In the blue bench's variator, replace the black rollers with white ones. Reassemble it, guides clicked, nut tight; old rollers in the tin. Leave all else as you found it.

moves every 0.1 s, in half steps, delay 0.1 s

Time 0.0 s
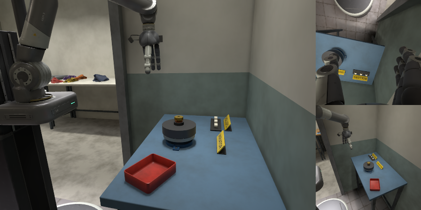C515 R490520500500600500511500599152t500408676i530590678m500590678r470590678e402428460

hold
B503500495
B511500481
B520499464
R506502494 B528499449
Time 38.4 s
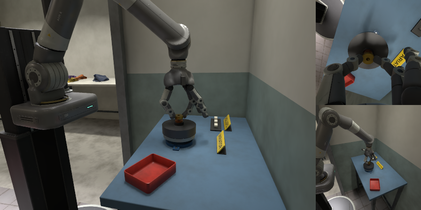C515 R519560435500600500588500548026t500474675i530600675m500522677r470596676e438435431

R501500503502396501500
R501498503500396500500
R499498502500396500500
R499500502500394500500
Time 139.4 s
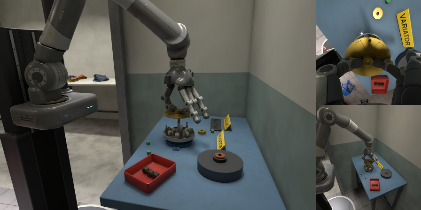C515 R519561434501600499570498429022t500475657i530602674m500521659r470605672e438434441

hold
R498498499i500501499m500487495
R500500500500498500500
R500504500502496501500
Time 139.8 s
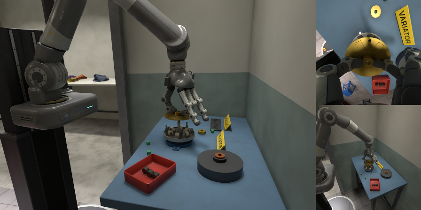C515 R519561434502600499570498429022t500475657i530602674m500521660r470605672e438434442

R497510501502494501500i500498501m500487494
R498514499
R500516500502498501500
R500520500
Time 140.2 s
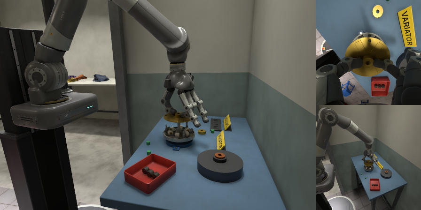C515 R518564434501600500572499431022t500475657i530601674m500521660r470605672e439435441

R500524500
R499530502
R500534500
R500530500
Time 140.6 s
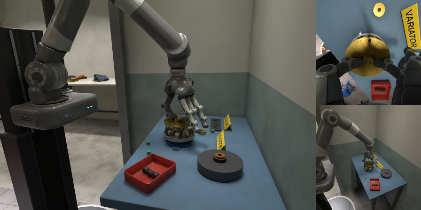C515 R518571435501600500573500431022t500475657i530600674m500521660r470605672e443437440

R500522500
R500516500
R500514500
R500508500
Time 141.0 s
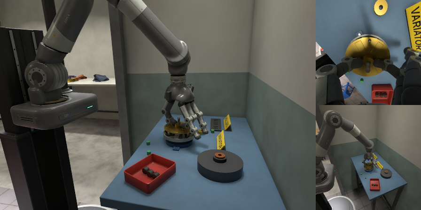C515 R519575435501600500573500431022t500475657i530600674m500521660r470605672e446439440

hold
hold
R500502500t500506498i500499500m500490496r500502499
Rt500502499m500496499r500501500
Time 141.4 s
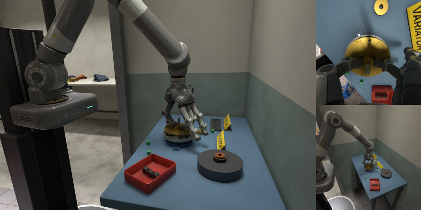C515 R519575435501600500573499431022t500475657i530600675m500521659r470605672e446439440

Rt500499500i500501500m500501500
Rt500498500i500501500m500502500
Rt500497500m500503500
Rt500497500
Ri500501499m500503500r500502499
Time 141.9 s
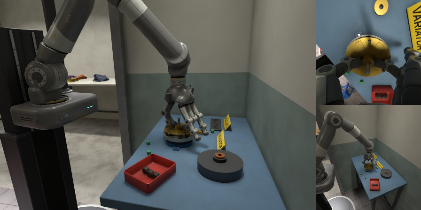C515 R519575435501600500573499431029t500472657i530600675m500524659r470605672e446439440

Rt500498500m500503500
R498498499t500498500m500503500
R498486499t500499500
R499474497t500501500i500507496r500505496
R489472490498496499500t500501501i500515490r500510493
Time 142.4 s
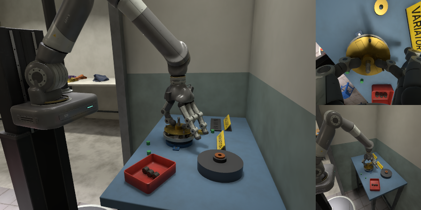C515 R518573434501600500573499431033t500471657i530602673m500527659r470607671e444438440

R471476478498490499500i500516489m500500501r500510493
R449488458500482500500i500515489r500511491
R429504441500474500500i500511492r500507494
R420518436498472499500i500507494
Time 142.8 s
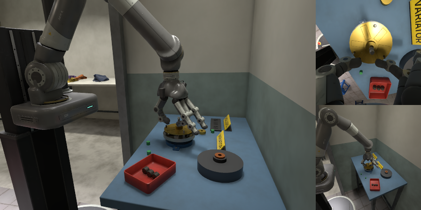C515 R508570426502600500581498442032t500471658i530621660m500527660r470617664e436433437

R420526436498472499500r500505496
R425538440498474499500i500502498
R437546448498478499500r500505496
R460542468498486499500r500505495
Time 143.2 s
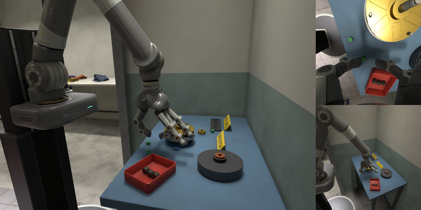C515 R492578413503600499591497459032t500471658i530624657m500527660r470621660e431431431

R482532486
R493516496
R498504499r500505496
R500500500500500500500
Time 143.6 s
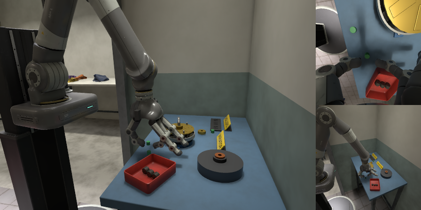C515 R489583411504600499592496461032t500471658i530625657m500527660r470621660e433433429

hold
hold
R499512502t500504500m500495500r500501498
R499524502t500501500i500499501m500497499r500501499
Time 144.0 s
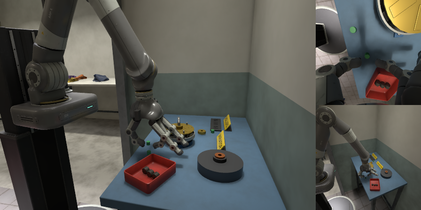C515 R489584411504600499592496461031t500472658i530625657m500526660r470623658e434433429

R501526503t500504499i500495504m500493497r500498501
R500522500t500499500i500501500m500499500r500503497
R500512500t500503499i500498502m500494498r500502498
Rt500502500i500503498m500500501r500506495
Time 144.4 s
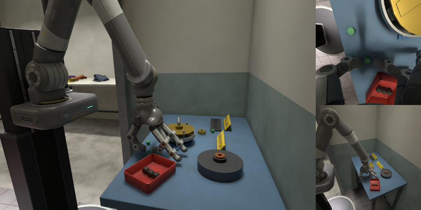C515 R489588411503600499592496461023t500474657i530623658m500520659r470619662e437435428

Rt500502499i500500501m500497499r500504496
Rt500505498i500495504m500492497r500501499
Rt500503500i500500499m500497501r500503497
Rt500504501m500497502
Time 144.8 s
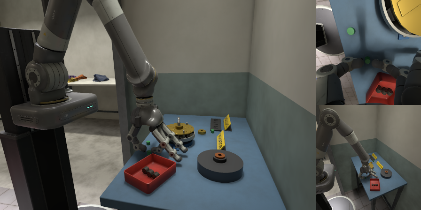C515 R489588411503600499592496461014t500478656i530618663m500515657r470619662e437435428

Rt500503502m500498503
Rt500504501m500496501
Rt500504500m500495500
Rt500505500m500495500
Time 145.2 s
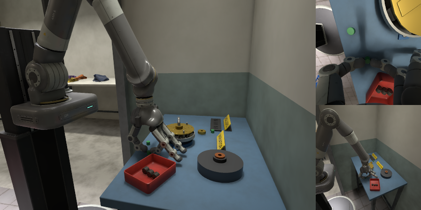C515 R489588411504600499592496461009t500481658i530619662m500513660r470620661e437435428

Rt500502499i500505495m500496498
Rt500502498i500504497m500495497r500502498
R500500500t500504498i500503498m500493497r500501499
R500492500i500502498
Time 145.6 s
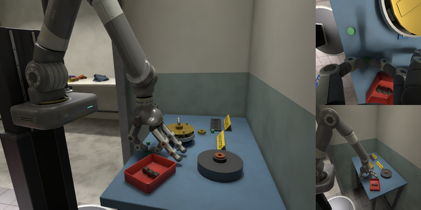C515 R489588411504600499592496461007t500482658i530621660m500512660r470619662e437435428

R502482501500498500500m500495498r500501499
R513464504499496502500t500504498i500499500m500494497r500501499
R530446510501494503500
R555436518501488503500t500506497i500501499m500492496r500501499
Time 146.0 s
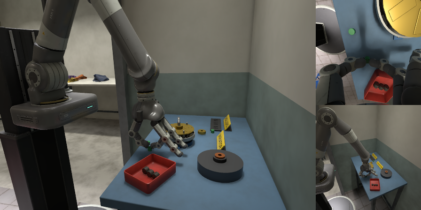C515 R494579413503600499594497465006t500482658i530615665m500512660r470617664e433433430

R577434523501482504500
R591438530502478507500t500507497m500490495r500501499
R596450534502478507500t500507496i500503498m500489494
R589470529503480505500
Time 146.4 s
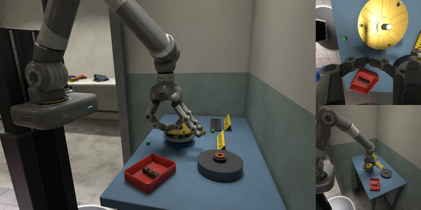C515 R514566419498600500598502481006t500482659i530615665m500512661r470614666e437435432

R576492525501482504500t500508495i500502498m500488493r500502498
R548510516499490502500
R519520506500496500500t500509495i500499501m500486492r500502498
R502514501i500495503r500503498
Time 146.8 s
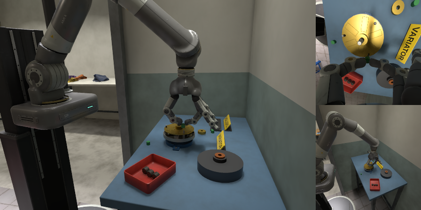C515 R522568422496600500599504487006t500482659i530616664m500512661r470611668e446440432

Rt500510494m500485491
R500502500501500498500
R500500500t500511493i500495503m500484490r500501499
Ri500493504m500483489
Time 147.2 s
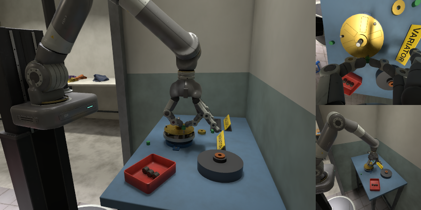C515 R522569422497600500599503488006t500482659i530610668m500512661r470614666e446440431

R500504500
R501508503500498500500t500512493i500495503m500481489r500497502
R501508503500488500500t500513492i500496502m500481488r500495503
R500506500500474500500
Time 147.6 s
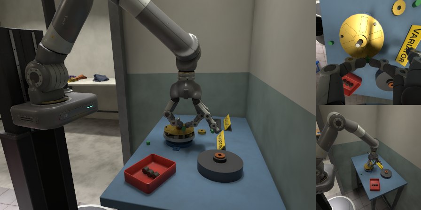C515 R523570423497600500600503494006t500482659i530602672m500511661r470610669e447441431

R497506501500454500500t500514492i500497502m500480487r500495503
R497506501500442500500t500514491i500497502m500479486r500494503
R500504500500462500500t500515491i500497502m500478486r500494504
R500500500500488500500i500497501m500478485r500494503
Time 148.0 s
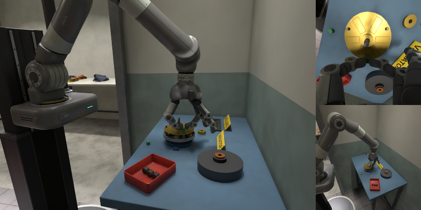C515 R522571423497600499597504525006t500482659i530599674m500512661r470604672e447441429

Rt500515490i500497501m500477485r500494503
hold
R500502500t500516490i500498501m500477484r500496502
R500508500i500498501r500496502
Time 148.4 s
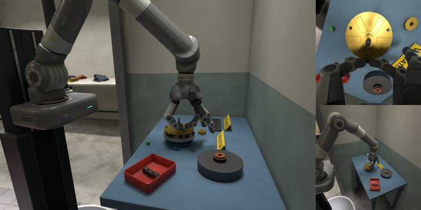C515 R522571423497600499597504525006t500482659i530597675m500512661r470598675e447441429

R500514500
R500516500
R500518500
R500524500
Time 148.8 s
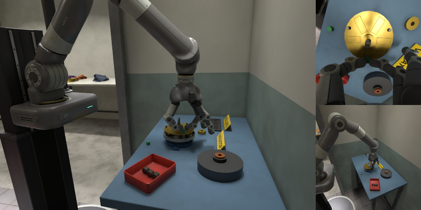C515 R522573423497600499597503525006t500482658i530595676m500512660r470596676e448442429

R500526500
R500518500
R500508500
R500500500
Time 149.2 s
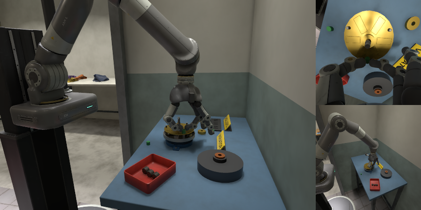C515 R522573423497600499597504525006t500482658i530595676m500511660r470595676e448442429

R500494500
R500492500
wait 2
Rt500512492m500481488r500499500
Rt500504498m500493497
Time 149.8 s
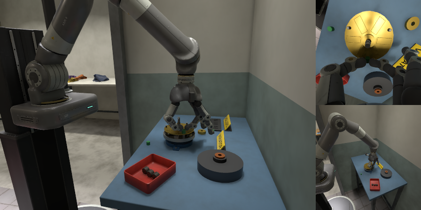C515 R522572423497600499597504525006t500483659i530595676m500511661r470595676e448442429

Rt500499500m500501500r500501500
Rt500498500m500503500r500501500
Rt500496499m500504499
Rt500495499m500505499
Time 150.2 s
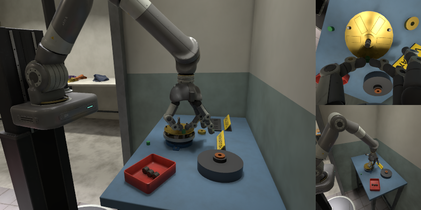C515 R523572423497600499597503525011t500480659i530595676m500514661r470596676e447441429

Rt500493499i500514493m500509500r500514492
Rt500496499i500520489m500507500r500517490
Ri500522486r500518489
Ri500515489r500516489
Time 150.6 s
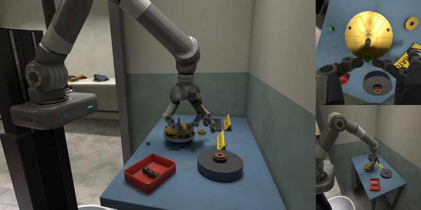C515 R522572423497600499597503525022t500476658i530613666m500521661r470611668e447441429

Ri500511491r500513490
Rt500501500
R500498500t500501500r500505496
R500486500i500502498
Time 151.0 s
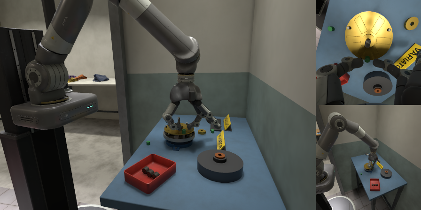C515 R522571423496600499597504525022t500476658i530623658m500521660r470624658e447441429

R503468503
R515448513500510500500
R529440528501522498500
R550462546501536498500
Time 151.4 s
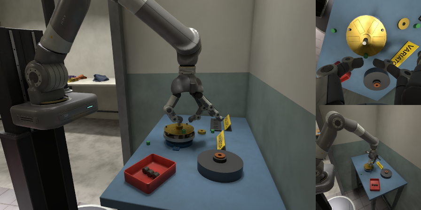C515 R527560427498600500599502514022t500476658i530624657m500521660r470625657e445439431

R568492562501550496500
R578522570499556496500
R576538571499556496500
R572552568499552496500
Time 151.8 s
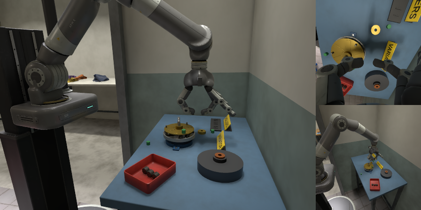C515 R542564440499600500597501477022t500476658i530624657m500521660r470625657e456447439

R570560563497550495500
R563564558497546495500
R553564551498540493500
R536552533499528496500
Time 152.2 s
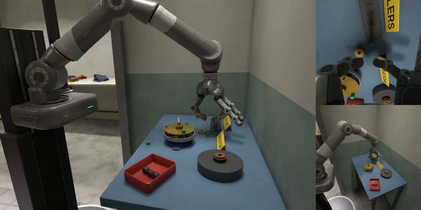C515 R556579454502600498582497442022t500476658i530624657m500521660r470625657e468461449

R520536517501514496500
R509518505
R502504501501500498500
hold
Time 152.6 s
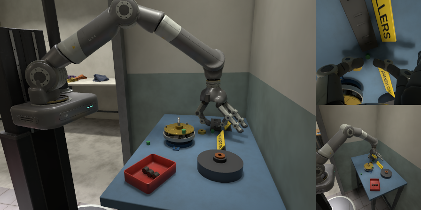C515 R558582456503600498579497439022t500476658i530624657m500521660r470625657e471465451

hold
R499514497
R499526496
R501528496
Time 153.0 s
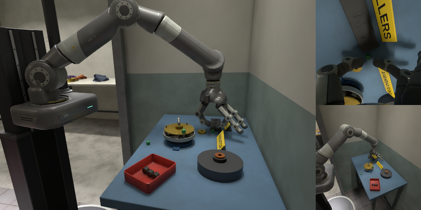C515 R558586455503600498579497439022t500476658i530624657m500521660r470625657e472466450

R501522498
R498512499
hold
hold
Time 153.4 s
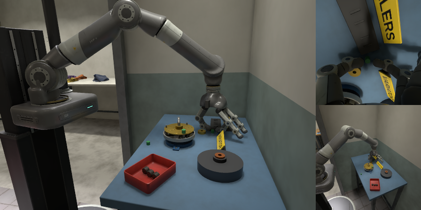C515 R558588455503600498579497439022t500476658i530624657m500521660r470625657e473467450

Rt500504500m500495499
R500500500t500505500
Rm500495500
Rt500504500m500495500
Rt500503500m500495500
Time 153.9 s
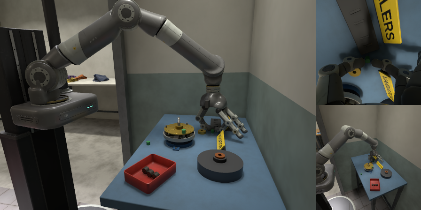C515 R558588455503600498579497439012t500481658i530624657m500516660r470625657e473467450

Rt500503500m500495500
Rt500499500m500499500
Rt500502498i500498502m500496497r500499501
R500500500i500496504r500497502
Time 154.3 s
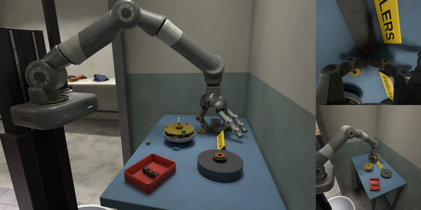C515 R558588455503600498579497439009t500482658i530624657m500513660r470625657e473467450

R500492500t500504498i500495504m500495497r500497503
R498480499t500503499i500494505m500496499r500497503
R492458498i500495504m500495499r500495504
R483438494499496502500t500504498i500496503m500494498r500497502
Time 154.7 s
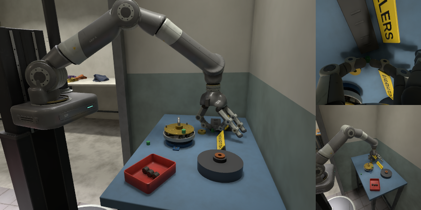C515 R558585455503600498579497439007t500482657i530619662m500513659r470622660e471464450

R463422486501490503500i500496503m500493497r500498501e458442480
R440418476503486503500t500505497i500496503m500492496r500502498e442428471
R418430467503482505500t500506497e434426470
R407450463502478507500i500497502m500491495r500504497
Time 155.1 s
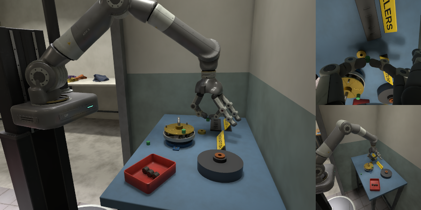C515 R548568451502600500584498446007t500482658i530614665m500512660r470613667e458449445

R410480466502478507500t500507497i500497502m500490495r500504497
R420506469502480507500
R450522479502486507500t500508496i500497502m500488494r500502499
R480526491
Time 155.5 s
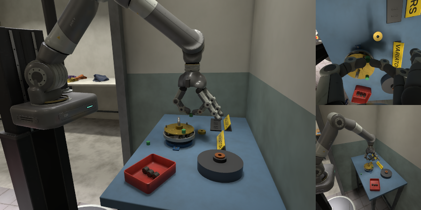C515 R529565444498600501592502460006t500483658i530611667m500512660r470615665e449441440

R496520499t500509495i500497502m500486493
Rt500510494i500497502m500486492r500498501
Ri500496502m500485491r500496503
Rt500511494i500496502m500484491r500495503
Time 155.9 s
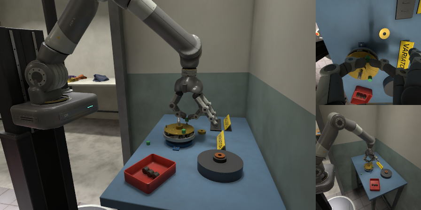C515 R528569444497600501592503461006t500483658i530608669m500512660r470614666e450442440

Ri500497502m500483490r500495503
R498504499
R499506497500502500500t500512492i500497502m500482489r500495503
R501508498500512500500t500513492r500494504
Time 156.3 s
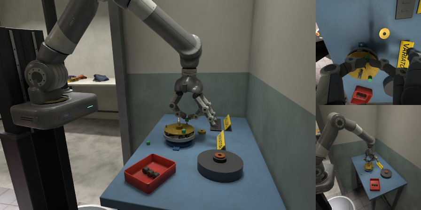C515 R528569444497600501592504461006t500483659i530605671m500512660r470609669e450442440

R501508498500526500500i500497502m500481488r500494504
R498506499500546500500
R498504499501558498500t500514491i500497501m500480487
R500502500501538498500
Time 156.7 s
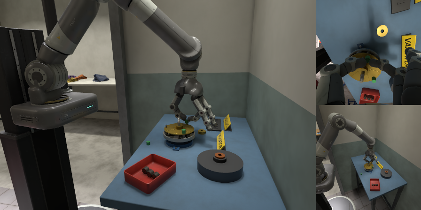C515 R528571443497600502575503433006t500483659i530601674m500512660r470603673e451442442

R501500498500514500500t500515490i500498501m500478486r500499500
R500500500t500516490i500497501r500498501
hold
R500500500i500496502m500477485r500496502
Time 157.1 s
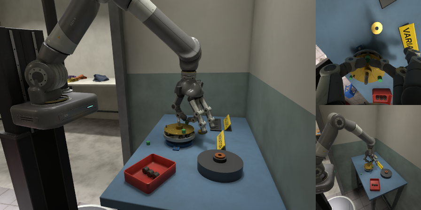C515 R528571443498600503570504429006t500483659i530597675m500512660r470601674e451442443

R500506500
R500514500
R500518500
R500518500i500499500r500498501
